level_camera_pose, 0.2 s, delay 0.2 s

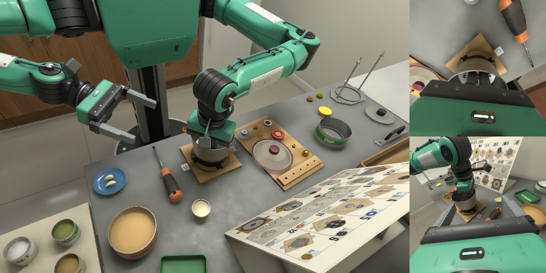R -126 368 381, 94 26 -23, -23 0 -97, 110. L 38 488 387, 0 100 1, -93 0 37, 8. Base. Camera 550, 4 74 67, 100 -6 0
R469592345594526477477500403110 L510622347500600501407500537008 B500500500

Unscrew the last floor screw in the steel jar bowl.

L510622347500600500414501449000
